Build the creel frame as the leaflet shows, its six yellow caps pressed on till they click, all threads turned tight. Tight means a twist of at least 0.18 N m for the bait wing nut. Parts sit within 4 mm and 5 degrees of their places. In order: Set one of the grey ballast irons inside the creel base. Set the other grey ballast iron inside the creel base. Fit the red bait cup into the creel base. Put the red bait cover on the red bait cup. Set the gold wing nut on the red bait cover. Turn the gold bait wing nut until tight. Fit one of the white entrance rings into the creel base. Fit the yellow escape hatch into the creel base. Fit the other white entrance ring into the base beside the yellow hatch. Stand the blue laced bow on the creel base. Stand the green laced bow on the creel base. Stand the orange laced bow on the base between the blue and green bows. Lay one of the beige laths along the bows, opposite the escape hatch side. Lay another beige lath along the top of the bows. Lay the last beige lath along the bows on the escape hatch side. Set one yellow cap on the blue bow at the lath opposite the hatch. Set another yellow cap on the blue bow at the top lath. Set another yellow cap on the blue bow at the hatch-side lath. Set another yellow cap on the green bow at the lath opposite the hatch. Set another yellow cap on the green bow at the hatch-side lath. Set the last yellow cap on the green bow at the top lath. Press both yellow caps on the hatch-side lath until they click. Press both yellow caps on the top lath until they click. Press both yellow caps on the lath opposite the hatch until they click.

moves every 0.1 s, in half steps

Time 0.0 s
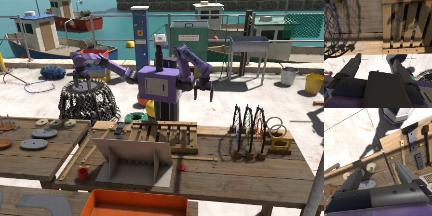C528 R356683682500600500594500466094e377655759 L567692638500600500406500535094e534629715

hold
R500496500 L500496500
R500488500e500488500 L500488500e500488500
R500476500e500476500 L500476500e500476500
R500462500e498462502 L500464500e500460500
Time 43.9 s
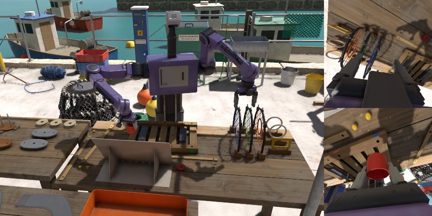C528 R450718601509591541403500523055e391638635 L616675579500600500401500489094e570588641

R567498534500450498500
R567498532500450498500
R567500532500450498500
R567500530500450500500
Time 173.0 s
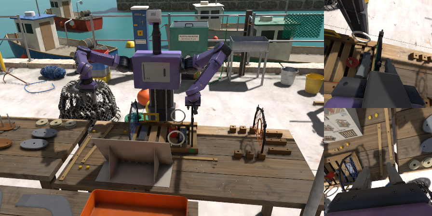C528 R389676605500600500401500515050e365621686 L548700626508576564599499489044e592610640

L497470476
L494452460
L495442452
L509444452498500500500
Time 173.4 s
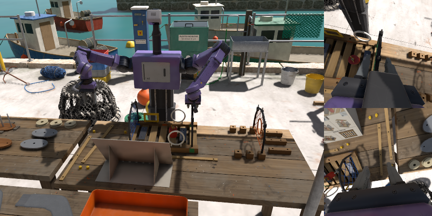C528 R389676605500600500401500515050e365621686 L547693621507577564599500489044e589607640

L538454456
L574468463496500501500
L604480467496500501500
L623486470494502501500
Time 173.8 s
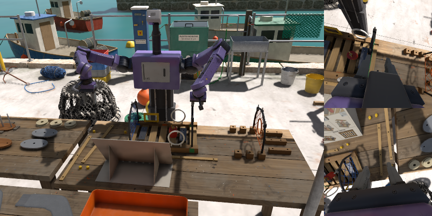C528 R388676605501600500401501515050e365621686 L556687614507578562599500489044e592606643

L633490471494502501500
L633490473494502501500e554524537
L635492472494502499500e549528533
L633492473494502499500
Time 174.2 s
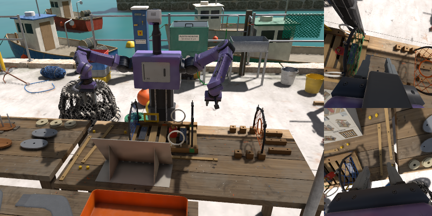C528 R389676605501600500401501515050e365621686 L578685609506580560599501489044e601610650

L635492472494502499500
L635492472494502499500
L635492472
L635492472494502499500
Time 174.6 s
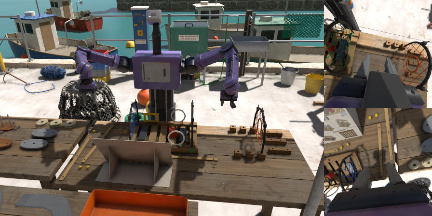C528 R389676605501600500401501515050e365621686 L597684605506582557599500488044e606614653

L633490471
L633490471494502501500
L635490470494502499500
L635492472494504499500
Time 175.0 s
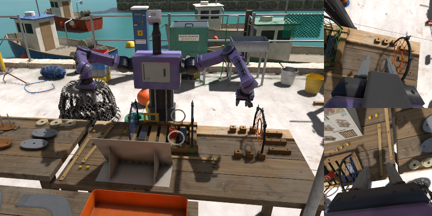C528 R389676605500600500401501515050e365621686 L621682600506584554599501488044e608619651

L635492472494504499500
L630494473494502499500
L622500478494502499500
L605510487494502499500
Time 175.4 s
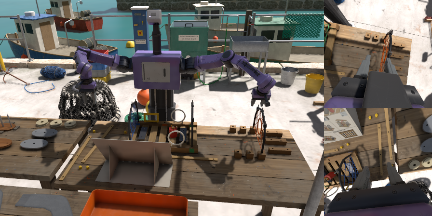C528 R389676605500600500401500515050e365621686 L643681595506586551599501487044e605626644

L575528501
L544536512
L520530513
hold
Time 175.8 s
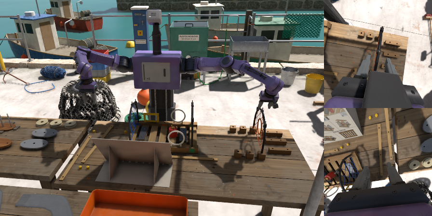C528 R389676605500600500401500515050e365621686 L653686596507586550599500486044e605632640

L500504502
hold
hold
L502520512
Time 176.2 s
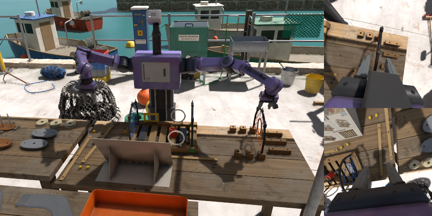C528 R389676605500600500401500515050e365621686 L653686597507587550599500486044e605632641

L505540523
L507558535
L507564537
L505562536e534518542
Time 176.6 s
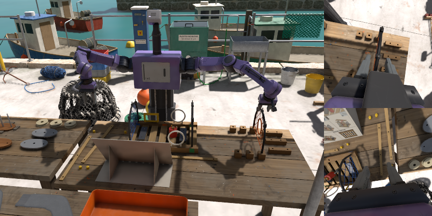C528 R389676605500600500401500515050e365621686 L654694601507587550599500486044e609632646

L502556530
L501538520
hold
hold
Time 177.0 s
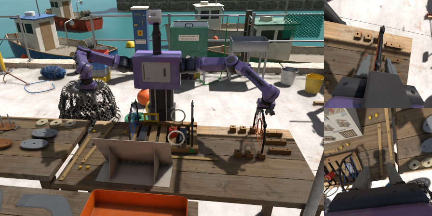C528 R389676605500600500401500515050e365621686 L654701605507587550599500486044e613635651

hold
hold
L500500500500500500460
L500500500500500500460
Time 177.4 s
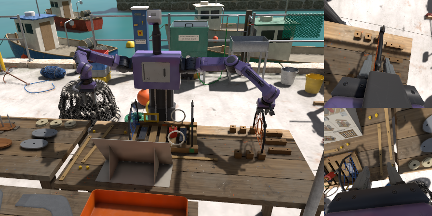C528 R389676605500600500401500515050e365621686 L654701605507587550599500486020e613635651

L500500500500500500465
hold
L500482500
L500450500
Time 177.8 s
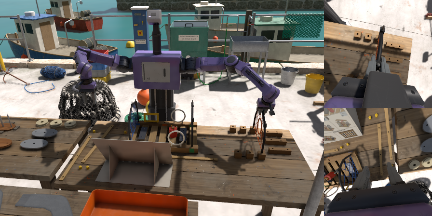C528 R389676605500600500401500515050e365621686 L654700605507587550599500486016e613635651

L500418500
L500400502
L488398502
L468404501
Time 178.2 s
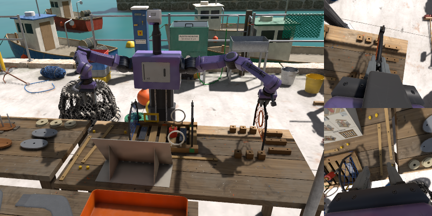C528 R389676605500600500401500515050e365621686 L653685605507587549599500486016e613630653

L439410497
L414414494
L396414495500498500500
L386414494
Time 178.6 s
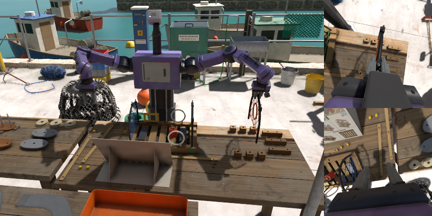C528 R389676605500600500401500515050e365621686 L640671604508587549599499486016e611620657

L382414495
L380414495e442410504
L382416495e432410502
L382416495e425414499
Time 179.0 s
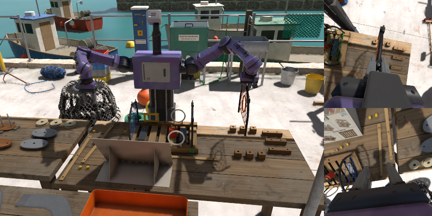C528 R389676605500600500401500515050e365621686 L621657603507587549599499486016e603606659

L380416495e419420498
L380416493e404420494
L378420495e398426494
L374426496500498500500
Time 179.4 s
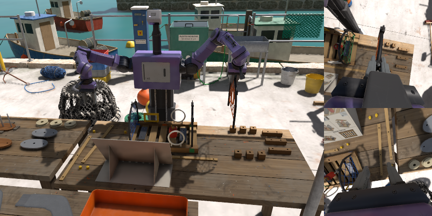C528 R389676605500600500401500515050e365621686 L602643602507587549599499487016e589593658

L368438499
L363450501
L359464506
L358478510502498502500
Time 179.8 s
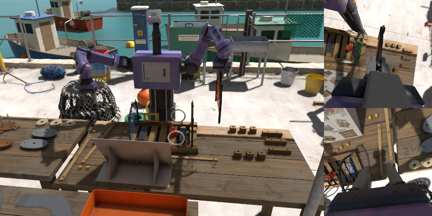C528 R389676605500600500401500515050e365621686 L580635603507587549599499487016e574585659

L356490513
L355496515
L353500517
L353502517
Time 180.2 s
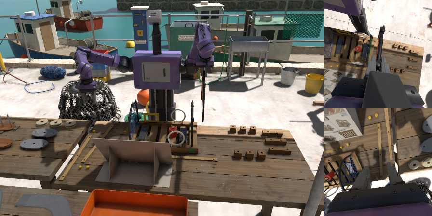C528 R389676605500600500401500515050e365621686 L557634605507586550599499488016e563581661

L353502517
L355502517
L355504517500498502500
L355510519
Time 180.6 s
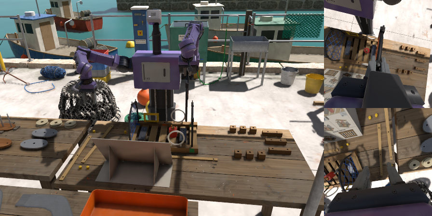C528 R389676605500600500401500515050e365621686 L534634608507587550599499488016e553580661

L360524524
L367544531
L384568539e442504506
L408592546e445504512
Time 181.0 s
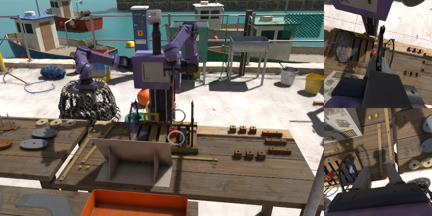C528 R388676605500600500401500515050e365621686 L513641613506587550599500488016e543580661

L430612548e455504512
L449624552500498500500e480504499
L459628552e490506489
L465628552e495508480
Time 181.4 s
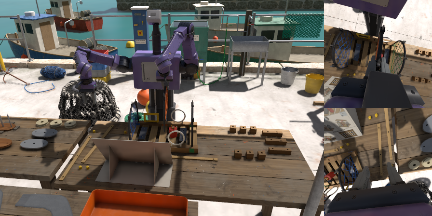C528 R388676605500600500401500515050e365621686 L504661621506586550599499489016e538581662

L469626551e496512470
L469624549e495518462
L474614542
L482596529
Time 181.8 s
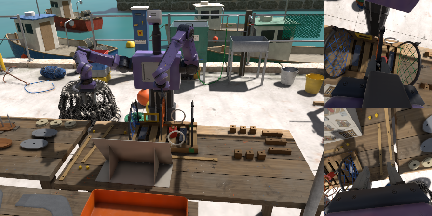C528 R388676605500600500401500515050e365621686 L499681629506586550599499489016e537584656

L490568516
L497538507
hold
hold
